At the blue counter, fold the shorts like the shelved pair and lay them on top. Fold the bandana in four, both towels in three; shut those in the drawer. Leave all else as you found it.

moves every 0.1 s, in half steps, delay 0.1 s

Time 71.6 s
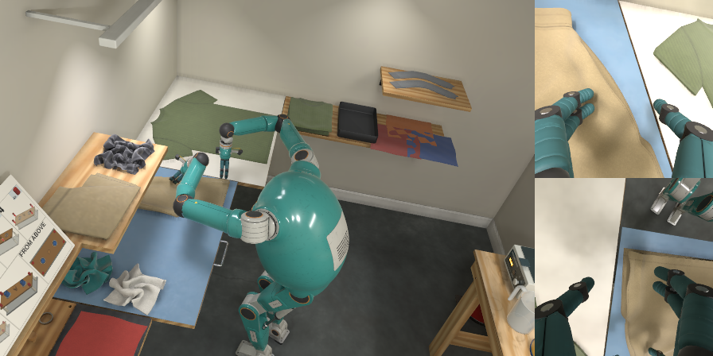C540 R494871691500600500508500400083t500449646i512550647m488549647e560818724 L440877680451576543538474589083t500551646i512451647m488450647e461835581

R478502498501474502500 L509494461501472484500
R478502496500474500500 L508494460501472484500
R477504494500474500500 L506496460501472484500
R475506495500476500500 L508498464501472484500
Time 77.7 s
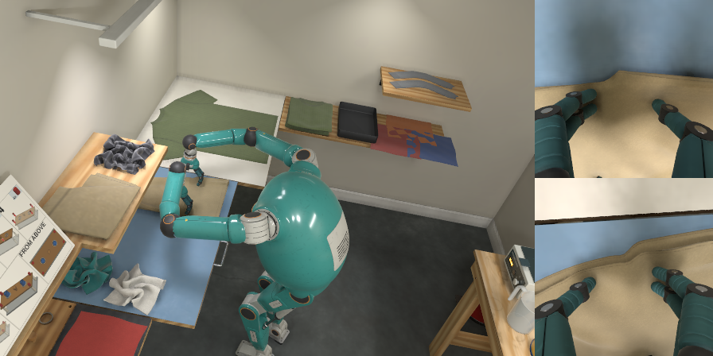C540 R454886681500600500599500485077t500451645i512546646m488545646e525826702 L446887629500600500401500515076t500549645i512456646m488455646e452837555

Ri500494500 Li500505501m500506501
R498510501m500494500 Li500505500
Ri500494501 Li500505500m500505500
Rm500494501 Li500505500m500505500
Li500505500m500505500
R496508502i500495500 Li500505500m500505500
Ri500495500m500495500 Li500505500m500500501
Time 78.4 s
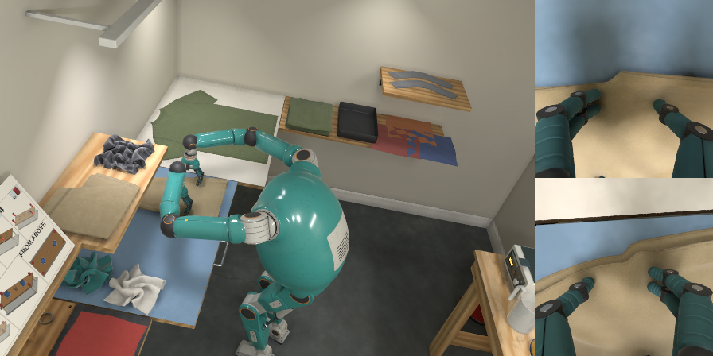C540 R454886681501600500599499485073t500450645i512541647m488540647e525826702 L447887629501600500401501515072t500550645i512461646m488460646e452837555

R496510502499500503500i500495500m500495500 Li500505500
Ri500495500m500495500 L496510500i500505500
Rm500495500
Ri500495500m500495500 Lt500493500i500504500m500504500
R498508501i500495500m500500501 Lt500483499i500511498m500512498
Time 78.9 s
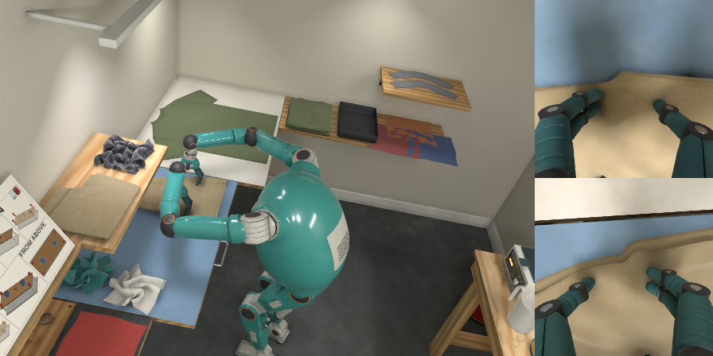C540 R454886681500600500599500485071t500450645i512538646m488538646e525827702 L446887629501600500401501515071t500550645i512462646m488460647e452837555

Lt500474497i500518497m500519497
Rt500502500i500500501 Lt500473495i500520496m500520496
R498510501t500512500i500493499m500492499 Lt500477495i500519497m500519497
R498510501t500521499i500486498m500485498 Lt500482495i500516497m500517497
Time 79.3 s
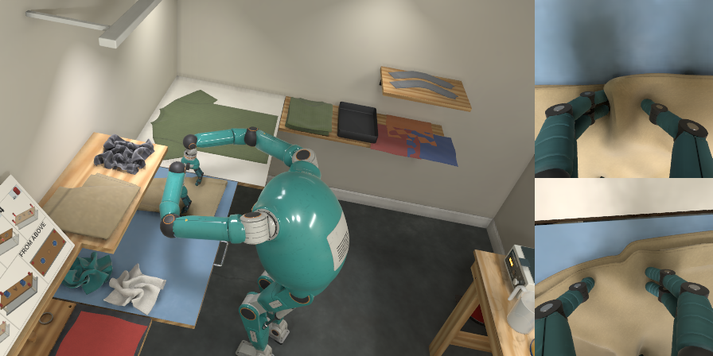C540 R454886681500600500599500485070t500450645i512537647m488538647e525827702 L446887629500600500401500515035t500528643i512477644m488475644e452837555

R498508501t500527496i500480496m500479496 L500506500t500486497i500514498m500514498
R498508501t500525495i500479496m500480496 L500506500t500489497i500512498m500512498
Rt500521494i500481496m500482496 L500506500t500490497i500511497m500510498
R500506500t500516496i500484497m500485497 L499508498t500489497i500512497m500511498
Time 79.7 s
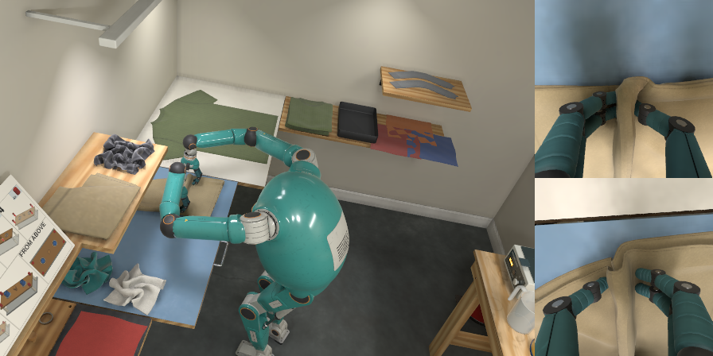C540 R454886681499600500599500485022t500479642i512518643m488517643e526827702 L446888629500600500401500515006t500513640i512491643m488490642e452837555

R500506500t500512497i500487498m500487498 L497510499t500489496
R500508500t500510497i500489498m500488498 Lt500488496i500512497m500511497
Rt500511497i500489497m500488497 Lt500487495i500513496m500512496
R499510503t500512496i500488496m500487496
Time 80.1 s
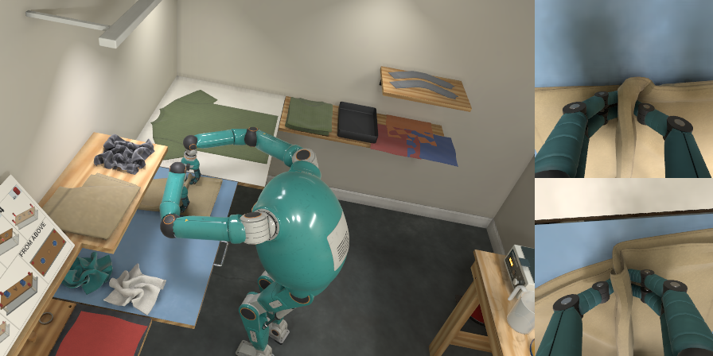C540 R454886681499600500599501485006t500486641i512509643m488509643e526827702 L446887629500600501401500516005t500513642i512492644m488491644e452837555

L497510499t500486494i500513495
Rt500513495i500488496m500487496 Li500514495m500512495
Ri500487495m500487495 Lt500485494
Rt500514494
Ri500487495m500486495 Lm500512495
R498510501t500515494 L496510500m500513495
Li500514494
R496510502i500486495m500486494 L497510499t500484493
Rt500516493i500486494 Li500515494
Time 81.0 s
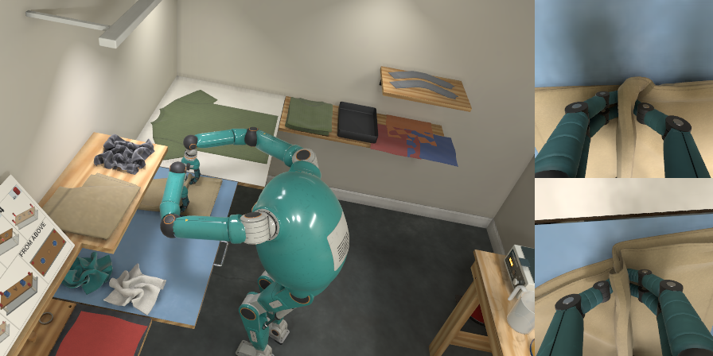C540 R454886681499600500599501485005t500486642i512508644m488508645e526827702 L447887629500600500401500516004t500513643i512492644m488492644e452837555

R498510501
R499508503m500485494
hold
R498510501 L497508499
Ri500486494
Rm500485493 L496510500m500514494
hold
hold
L497510499
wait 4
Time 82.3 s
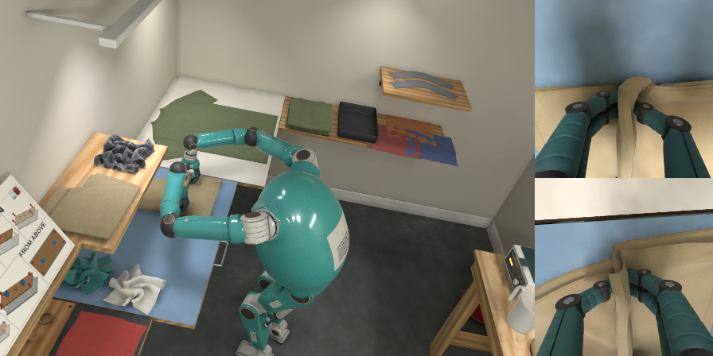C540 R454886681499600500599501485005t500486643i512507645m488508645e526827702 L447887629500600500401500516004t500513643i512493645m488492645e452837555

hold
R498508501
hold
hold
R498510501
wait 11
R503496501502502504500 L501496497500500504500
R509482500502502508500 L505482497501500511500
R517464498501502515500 L512460496502502517500t500483492i500515493
R525448496501504520500t500517493i500486494 L518442495504504520500
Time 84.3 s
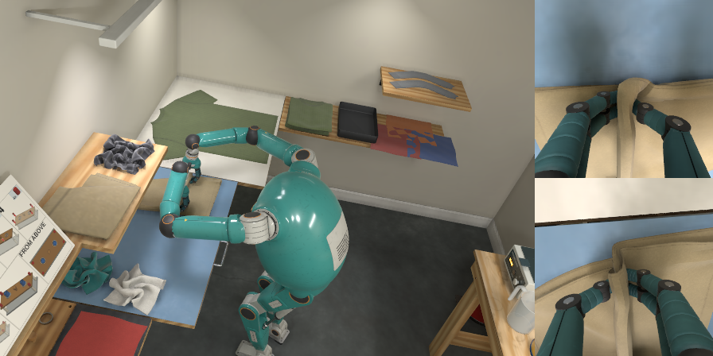C540 R456882680493600501598507484004t500485643i512506645m488507645e530825706 L447883628493600501402493516003t500513643i512493645m488493645e452835554

R528442494504504520500 L520438494504504520500e489452492
R526442493503504519500t500518492 L517440493502504521500e488440495
R523442492504504520500i500486493m500485493 L514442493502504521500e490434494
R521444493505506522500 L514444493505504522500e494442492
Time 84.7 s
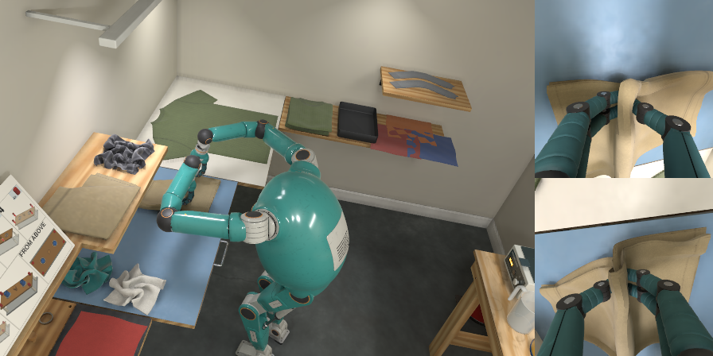C540 R461869679477597505595523481004t500485643i512506645m488507645e538820714 L451869627476597504405476519003t500513643i512493645m488493645e449823553

R523444492505506522500 L514442493505506522500e496446493
R522442491505506522500 L514444493505506522500e498440496
R522442491505506522500 L512442493505506522500e500442496
R523442492505506522500 L512442493505506522500e503442496
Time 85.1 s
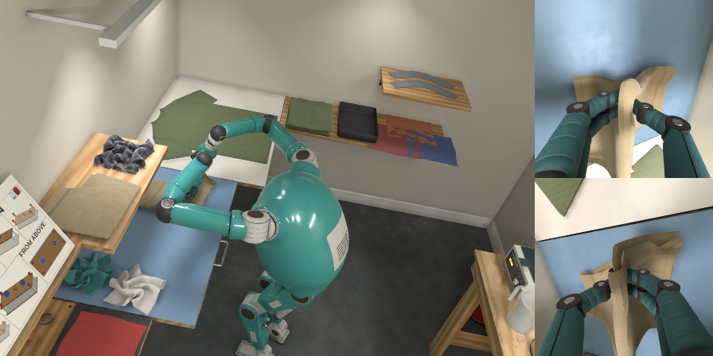C540 R466856677461592510589540478004t500485644i512506645m488506645e545815718 L454856626460591510411459522003t500513643i512493645m488493645e449811552

R523440492505506522500 L512442493505506522500e505438497
R524444490507506521500 L513442491505506522500e509432495
R519442490507506521500 L511440492504506520500e510436493
R518440491506506520500 L510440493506506520500e510450493
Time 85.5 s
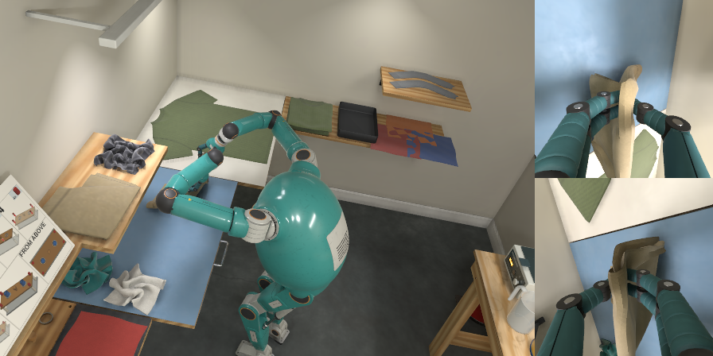C540 R470845675448584516581554477004t500485644i512506645m488506645e549811720 L456845625448584515420445523003t500513643i512493645m488493645e450800551

R518440491505506518500 L506442494506506520500e509454491
R516438492505506518500t500519491 L506438494506506520500e518440491
R513440491508506519500i500486493 L505438493507504517500e518444486
R513438491508506519500 L503438494507504517500
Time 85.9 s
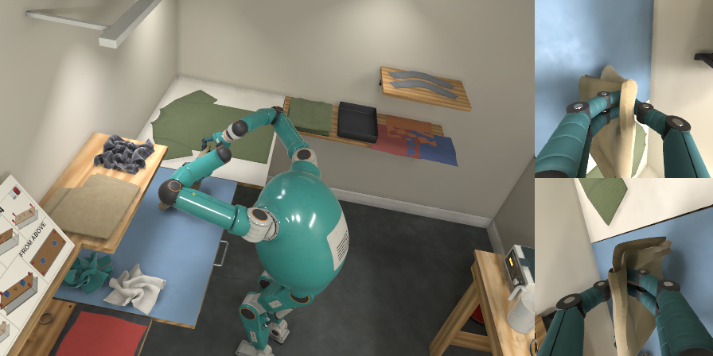C540 R473831674437575521571566476004t500485644i512506645m488506645e551805721 L457831623437574521430433524003t500514643i512494645m488493645e453788549

R513442491507506517500 L503442494506506520500e513464486
R511440492505506518500 L503440494506506520500e520452483
R510452493506504515500 L504452495506504515500e518458483
R507464496504504512500 L503466496503502510500
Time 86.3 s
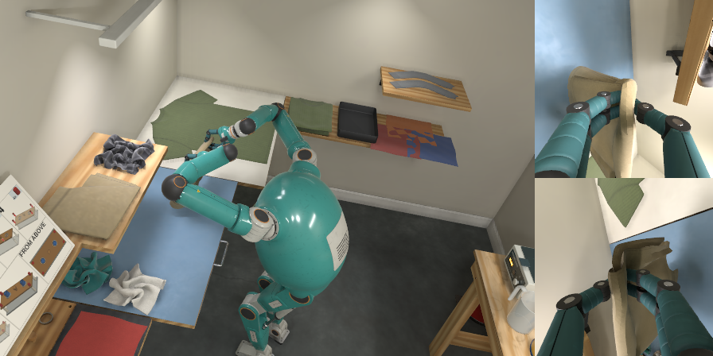C540 R476818672429565527561576476004t500485644i512506645m488506645e551800719 L458818622428564527440423523003t500514643i512494645m488493645e457778546

R504482498 L499482498501502506500
hold
L500500500
hold
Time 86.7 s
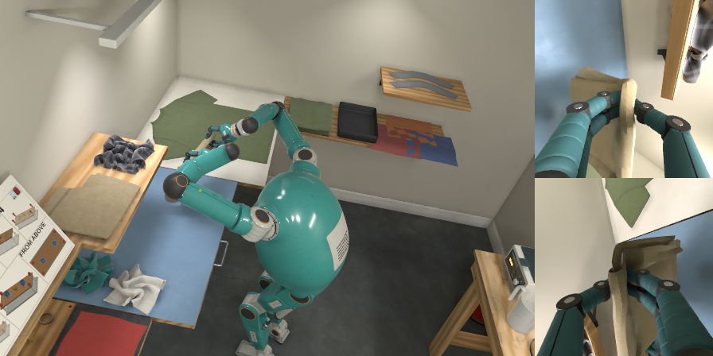C540 R477814671427562529558578477004t500485644i512506645m488506645e551798719 L457815622426561529443421523003t500514643i512494645m488493645e458775544

hold
hold
hold
hold
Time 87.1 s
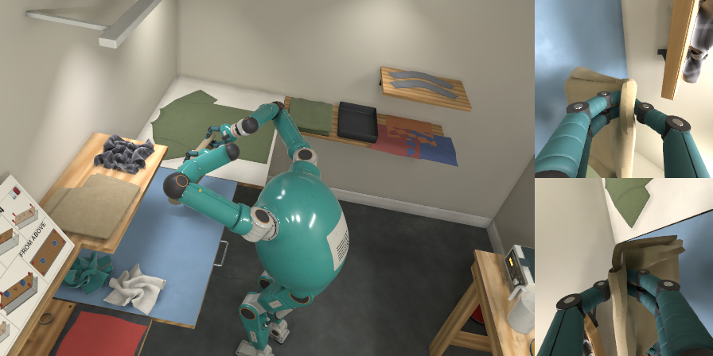C540 R477814671427562529558578477004t500485644i512506645m488506645e551798719 L458815622426561529443421523003t500514643i512494645m488493645e458775544

R503486496502500504500 L501484497502500504500
R504468495504502507500 L501468497504502507500
R505450493507504512500 L500448496506504511500
R507438492507504514500 L499438494507504512500
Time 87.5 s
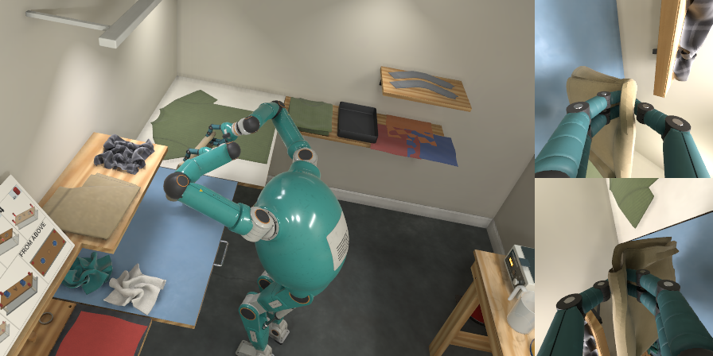C540 R477810671426559531555581478004t500485644i512506645m488506645e550796718 L458810622425558531446419522003t500514643i512494645m488493645e459774544

R508432489506504515500e500458487 L499430494507504514500
R509430491506504515500e511446487 L499430494507504514500
R507430492508504516500e512444485 L499430494507504514500
R506430490508504516500e514444484 L499430494506506515500
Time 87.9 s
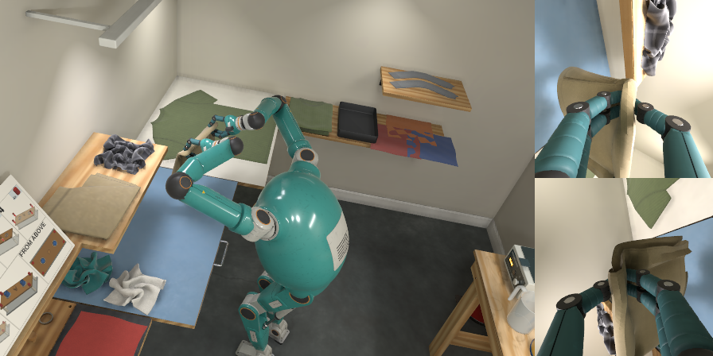C540 R479795669420549536545587480004t500485644i512505645m488506645e550787715 L457795621420549536455413519003t500514643i512494645m488493645e461770539

R504432491506504515500e510452481 L497430495506504515500
R505432493506504515500e506462481 L497430495507504514500m500513494
R503430494507504514500e511458483 L498430496507504514500
R502430495507502512500e516458483 L497430495507502514500
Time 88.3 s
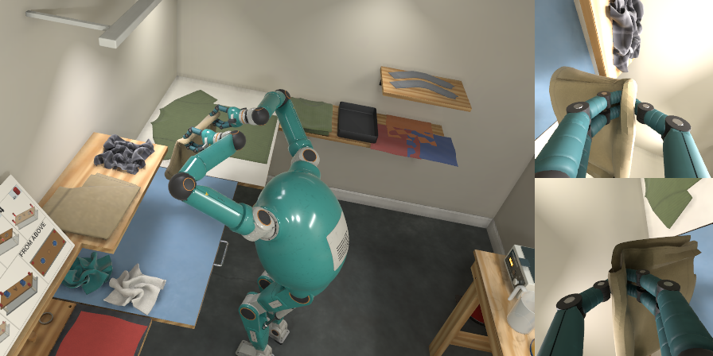C540 R480777667416536541533593484004t500485644i512505645m488506645e553774711 L457777620417537541467407516003t500514643i512494644m488493645e465765534

R502430495507502512500 L497430495507502512500
R501432493507502512500 L497432495507502512500
R501430493507502512500 L497432495507502512500e514486488
R501432493505502513500 L497432495507502512500e516484487
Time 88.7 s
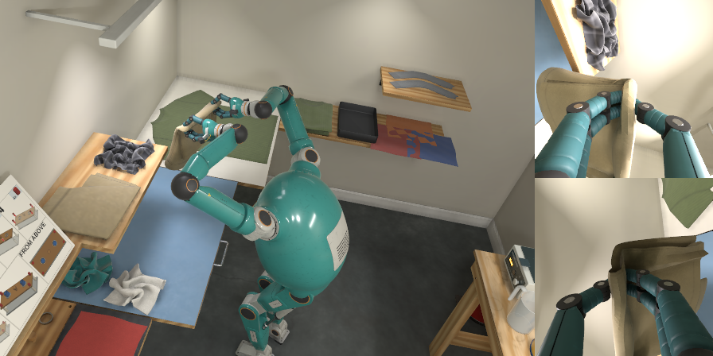C540 R480764666414528543525596488004t500485644i512505645m488506645e554769708 L456764619415529544474404513003t500514644i512494644m488493645e467763532

R502444495505502513500 L500444496506502511500
R503460496505502509500 L499460498505500509500
R500480500 L497480499503500505500
R500494500 L500494500
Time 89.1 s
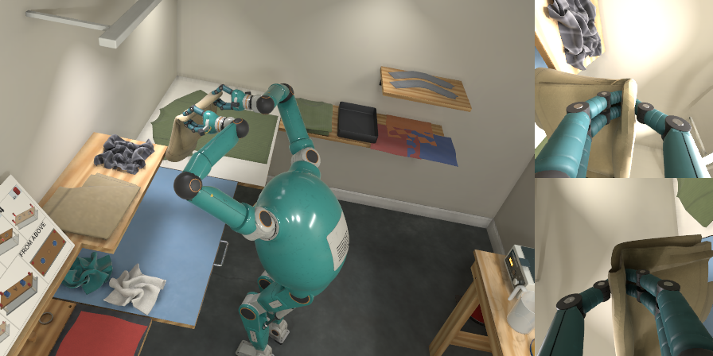C540 R480753665413521546519598491004t500485644i512505645m488506645e554765705 L455753618413521545481402509003t500514644i512494644m488493645e469760530

hold
hold
L502498499
R504488498501500502500e500494500 L504486498501500502500e493502508
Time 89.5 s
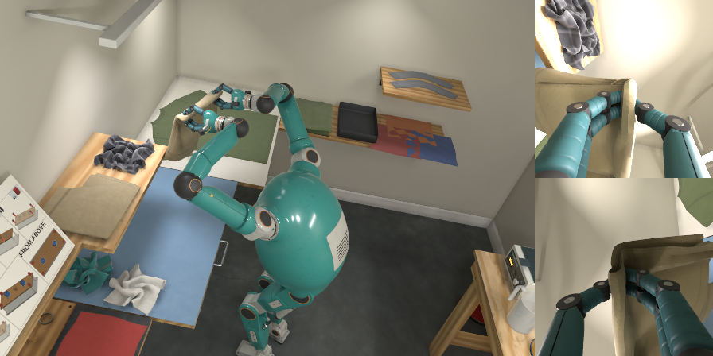C540 R480753665413521546518598491004t500485644i512505645m488506645e554765704 L456753618413521545481402509003t500514644i512494644m488493645e469760530

R507468496502500504500e498482496 L507468496e486496516
R509450495e502468495 L509452495501500502500e488484520
R509440495501500502500e507458492 L509440495502500504500e495476516
R507444496501500502500e511458492 L507444496e501472511
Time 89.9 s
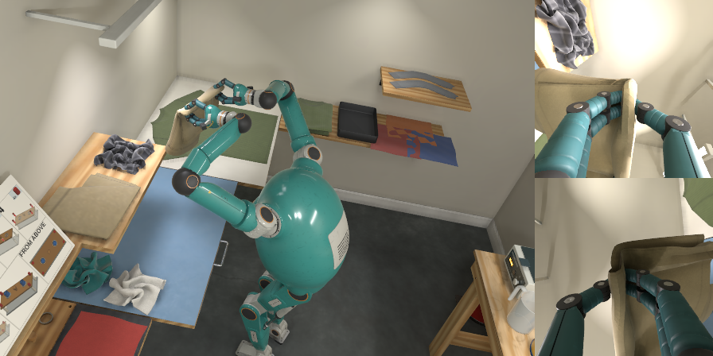C540 R482744664413519546517598492004t500485644i512505645m488506645e554761704 L457744617413519546483402509003t500514644i512494644m488493645e468758533

R504452498e519460492 L504452498e508468503
R502458499e521462493 L502460499e512470498
R500466500e521468493 L498466501e510476497
R496472502e521474493 L496472502e513482495
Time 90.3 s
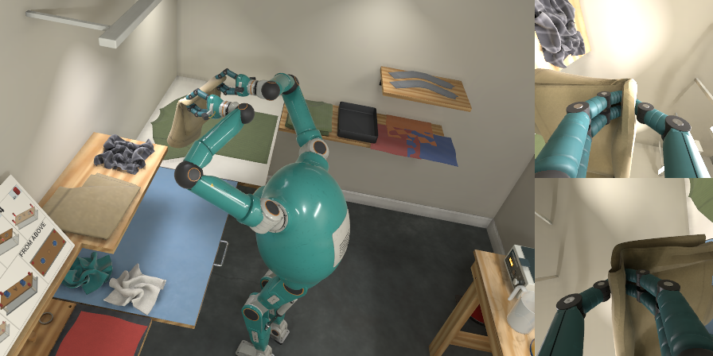C540 R483733663413518546516598492004t500485644i512505645m488506645e557751701 L458733616413518546484402508003t500514644i512494644m488493644e469752534

R489488506499500498500e524480494 L491486505499500498500e514490493
R484502508498500496500e518492495 L484500508498500496500e507502496
R484514508e503508501 L482516509i500514494e496516505
R489516506498500496500
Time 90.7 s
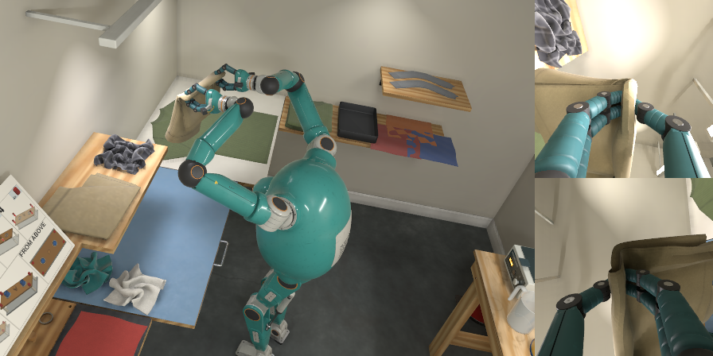C540 R481731664413520546518598491004t500485644i512505645m488506645e562746699 L456731617413521545482402509003t500514644i512494644m488493644e472749533

hold
hold
hold
B500501501
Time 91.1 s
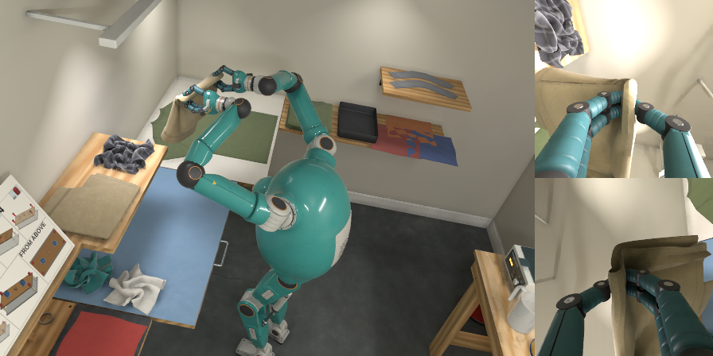C540 R480732665413521546519598491004t500485644i512505645m488506645e561748700 L455732618413521545482402509003t500514644i512494645m488493644e471751534

B500504502
R498498501 B501508504
B501512507
Lm500513494 B501516510
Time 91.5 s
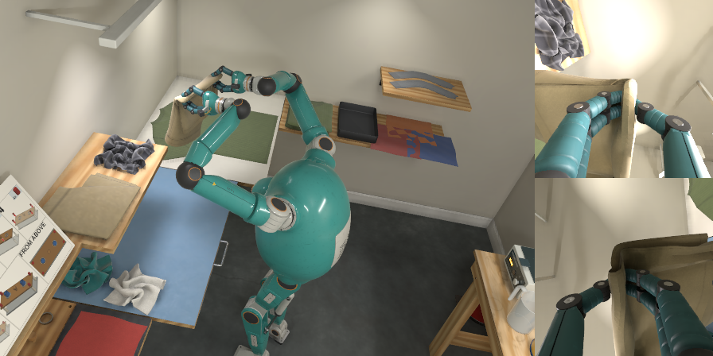C540 R478732662413521545519598491004t500485644i512505645m488506645e559748698 L454732615413521544482402509003t500514644i512494644m488493644e471751532

B501520512
B502523514
B502526516
B502529518
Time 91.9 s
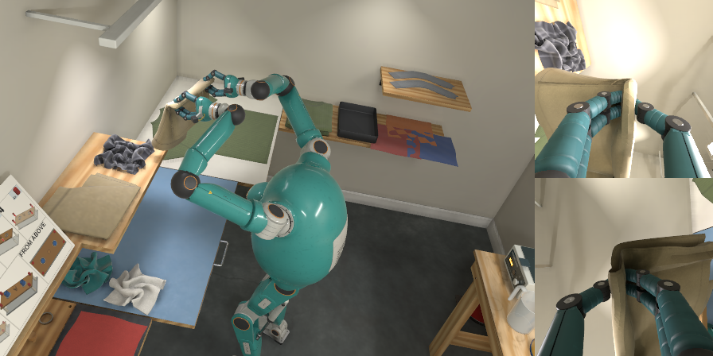C540 R471732651411521541519598492004t500485644i512505645m488506645e551748691 L448732603411521541481402509003t500514644i512494644m488493644e468751521

B503532520
B503534521
B503535522
B502536522
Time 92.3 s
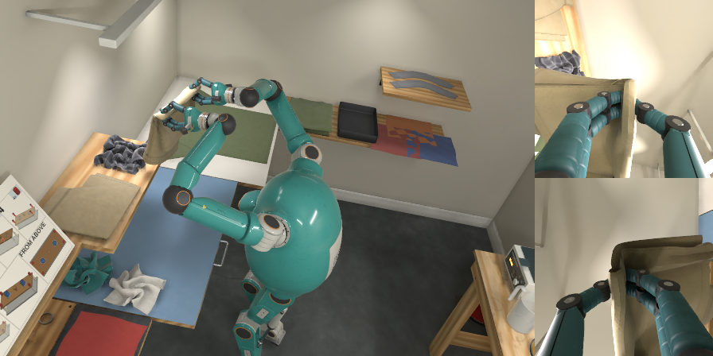C540 R459732632409521536519598493004t500485644i512505645m488506645e538748677 L440732582409521535481402507003t500514644i512494644m488493644e465751503

B502538523
B503538523
B503538523
B503537523
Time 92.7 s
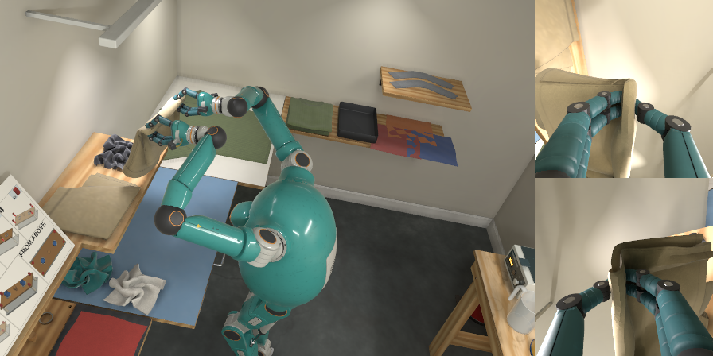C540 R448732609407521529520598494004t500485644i512505645m488506645e523748661 L432732559407521529480402506003t500514644i512494645m488493644e463751482

B503536523
B502535521
B502533520
B502530519
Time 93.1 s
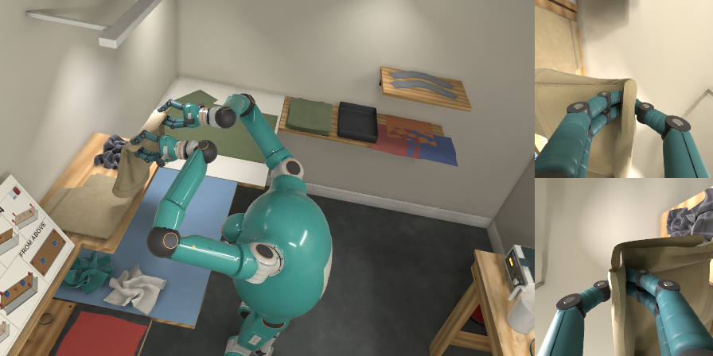C540 R437732584405521522520598496004t500485644i512505645m488506645e507748639 L425732533405521522480402504003t500514644i512494645m488493644e462751456

B502528517
B502525515
B502522514
B502518512
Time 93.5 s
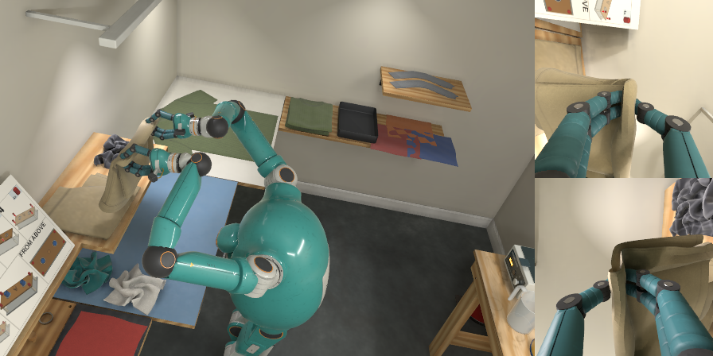C540 R432732570404521518520598497004t500485644i512505645m488506645e500748629 L422732518404521518480402504003t500514644i512494645m488493644e462751444

B501515509
L500498502500500500500 B501511506
L502498502 B501506504
hold
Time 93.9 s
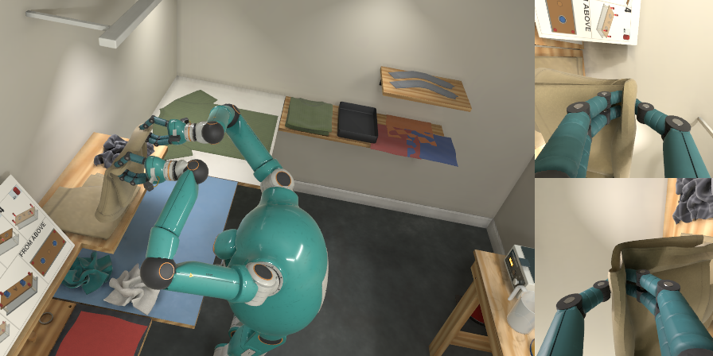C540 R429732561403521516520598497004t500485644i512505645m488506645e495748621 L421732509403521515479402503003t500514644i512494645m488493644e463751435

hold
hold
hold
hold
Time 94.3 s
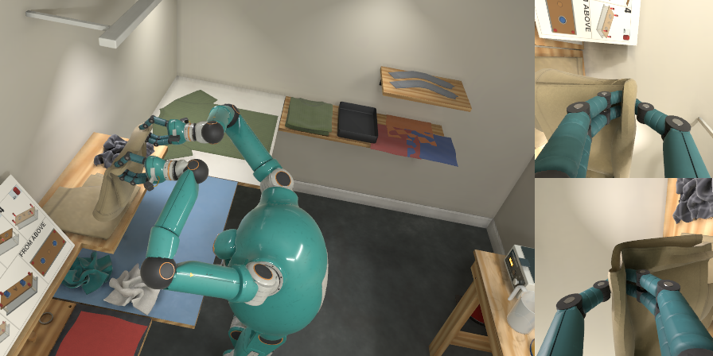C540 R429732561403521515520598497004t500485644i512505645m488506645e495748620 L421732509403521515479402503003t500514644i512494645m488493644e463751434

L500500498
hold
hold
hold
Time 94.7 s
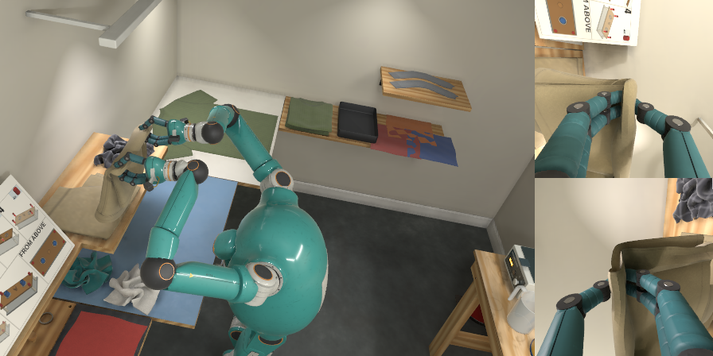C540 R429732561403521515520598497004t500485644i512505645m488506645e495748620 L421732509403521515479402503003t500514644i512494645m488493644e463751434

hold
E499493
R500500500 L500500500 E499471
E500439
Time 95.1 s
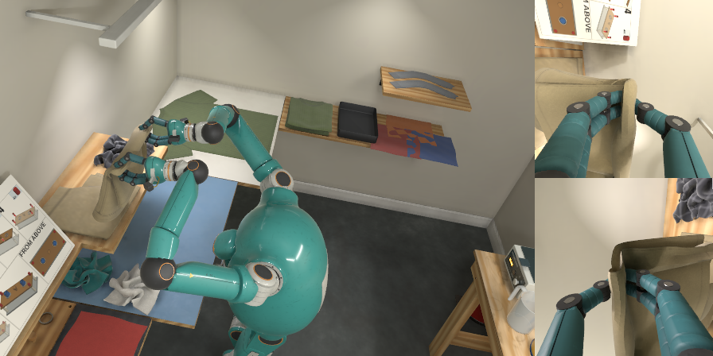C540 R429732561403521515520598497004t500485644i512505645m488506645e495748620 L421732509403521515479402503003t500514644i512494645m488493644e463751434

E500409
E500393
E500397
E500420
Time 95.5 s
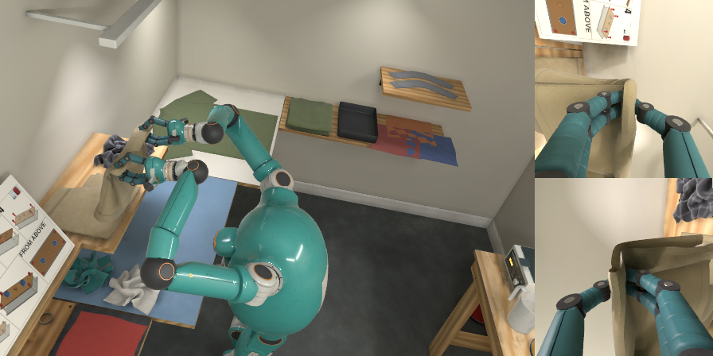C540 R429732561403521515520598497004t500485644i512505645m488506645e495748620 L421732509403521515479402503003t500514644i512494645m488493644e463751434

hold
hold
hold
hold
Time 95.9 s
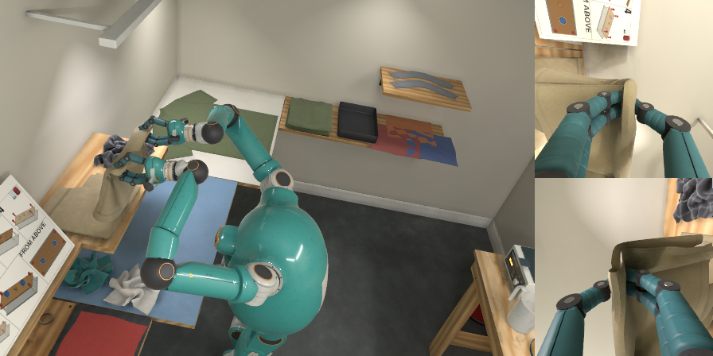C540 R429732561403521515520598497004t500485644i512505645m488506645e495748620 L421732509403521515479402503003t500514644i512494645m488493644e463751434

hold
hold
hold
R490496502500500502500 L490496502500500502500
R478496504 L478496502
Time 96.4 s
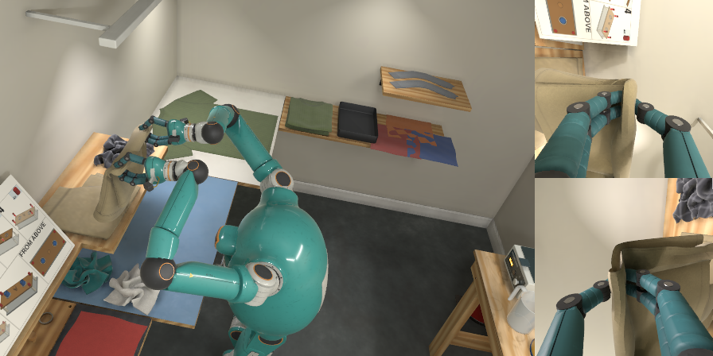C540 R429732561403520515520598497004t500485644i512505645m488506645e495748620 L421732509403521515480402503003t500514644i512494645m488493644e463751434

R462498504501500504500 L462498504501500504500
R450500504 L450500506
R444500507501500504500 L446500507501500504500
R444502507501498504500 L446500507501500506500
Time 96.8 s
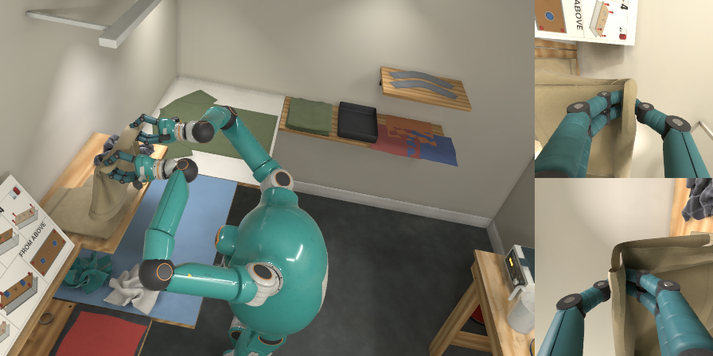C540 R418731562403518516518598498004t500485644i512505645m488506645e492750619 L410731510403518515482402503003t500514644i512494645m488493644e461754435

R444502507501498504500 L446502507
R446500507499500506500 L446502507501500504500
R446500505501500506500 L446500507501500504500
R444502505501498504500 L446502507501500506500
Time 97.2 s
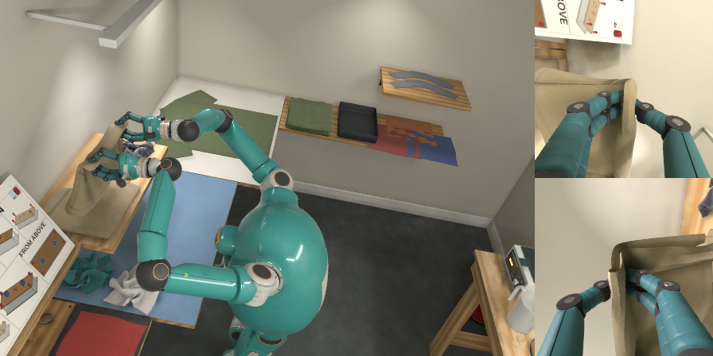C540 R408732563402516515515599498004t500485644i512505645m488506645e490753618 L400732511402516515484401502003t500514644i512494645m488493644e459756436

R444502507501498504500 L446502507
R444504507501500506500 L446502507501498504500
R444504505 L446502507501498506500
R446506505501498504500 L446506507i500514494
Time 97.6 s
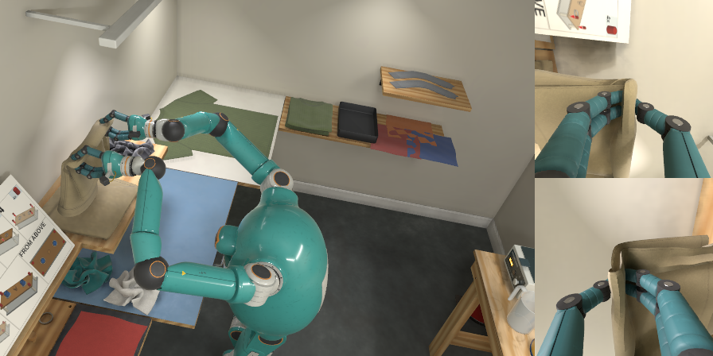C540 R395732565402513515513599499004t500485644i512505645m488506645e486756615 L387732513402513514487401502003t500514644i512494644m488493644e457759439

R446506507501498506500 L446508507501500504500
R446510507 L447508509501502506500
R446512507499500504500 L446512507t500481491
R446512507499500504500 L446512507501500504500
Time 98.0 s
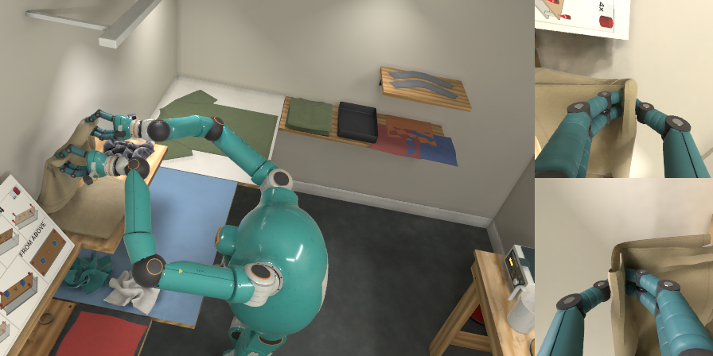C540 R383734566402510514510599499004t500485644i512505645m488506645e482759612 L375734514402510514490401502003t500514644i512494645m488494644e455762443

R446512507501500506500 L446512507501500504500e493508519
R448512506 L448512506501500506500e495506519
R458512505501500504500 L458510505e495508517
R472506503 L472504505
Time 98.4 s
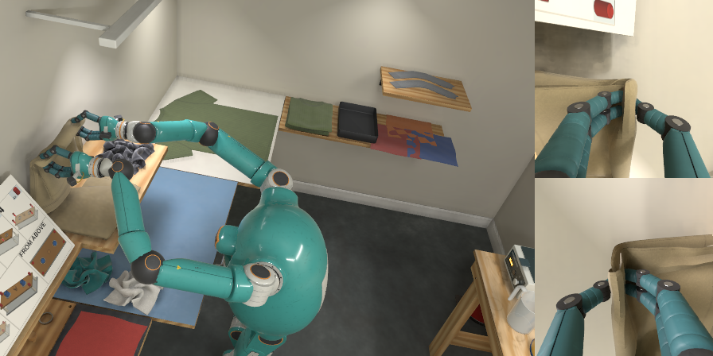C540 R371736568401508514508600499004t500485644i512505645m488506645e478762607 L363737515401507514493400501003t500514644i512494645m488494644e453764447

R486506502 L486504502500500502500
L496500501
hold
hold
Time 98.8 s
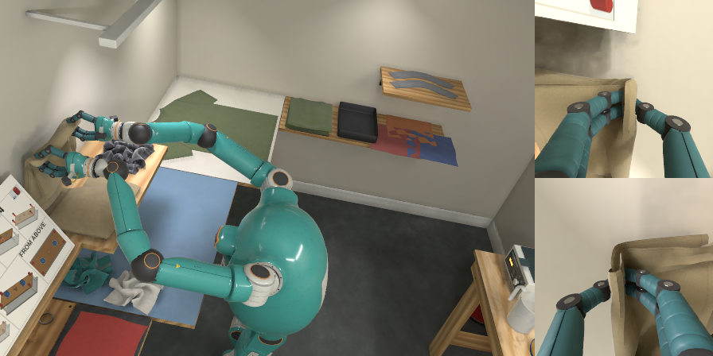C540 R368737568401507514507600499004t500485644i512505645m488506645e477763605 L361737516401506514494400501003t500514644i512494645m488494644e453765449

hold
R498500500
L500500500
L500504500
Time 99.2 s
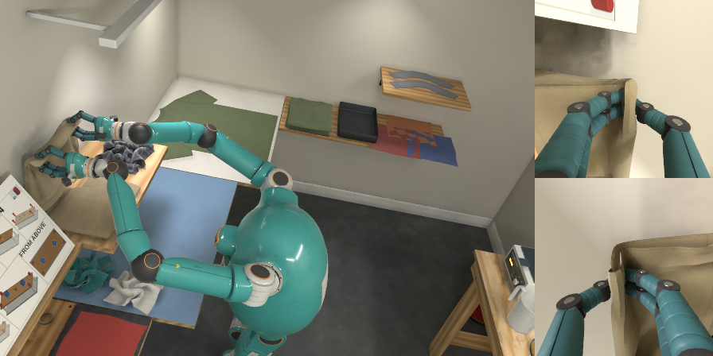C540 R368737568401507514507600499004t500485644i512505645m488506645e477763605 L361737516401506514494400501003t500514644i512494645m488494644e453765450

R502498500 L498506500
hold
hold
hold
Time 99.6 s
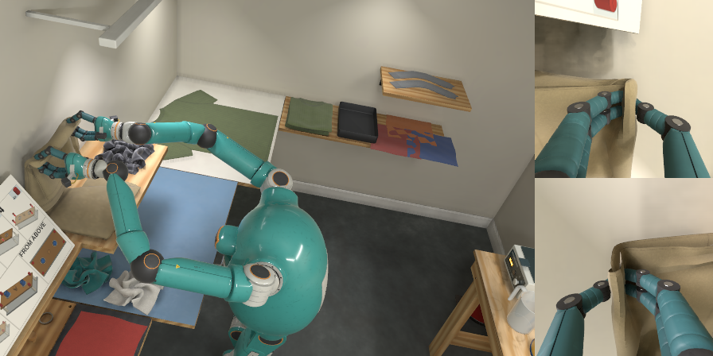C540 R368737568401507514507600499004t500485644i512505645m488506645e477763605 L360738516401506514494400501003t500514644i512494645m488494644e452766449

hold
hold
hold
hold
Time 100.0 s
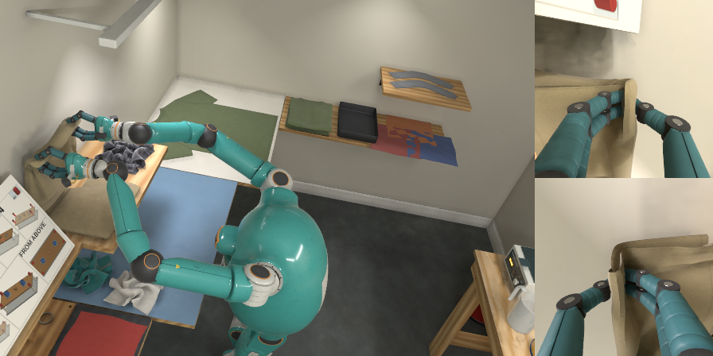C540 R368737568401507514507600499004t500485644i512505645m488506645e477763605 L360738516401506514494400501003t500514644i512494645m488494644e452766449

hold
hold
hold
hold
